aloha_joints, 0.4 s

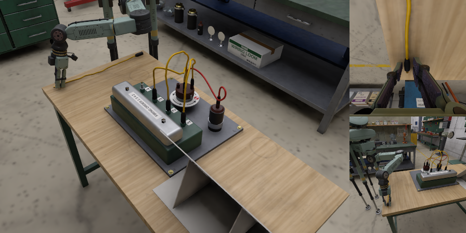R joints -11 98 93 107 -88 -71 -36, 621 -386 24, 13 -25 -96, 87 48 0, 26. Torso joints 621. Base. Camera 1867 -32 864, -73 13 -67, 17 99 1
[-0.197, 1.710, 1.623, 1.859, -1.528, -1.244, -0.622, 0.22, 0.621, 0.000, 0.000, 0.000]

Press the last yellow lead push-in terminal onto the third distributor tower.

[-0.197, 1.709, 1.627, 1.864, -1.520, -1.242, -0.632, 0.00, 0.621, 0.000, 0.000, 0.000]
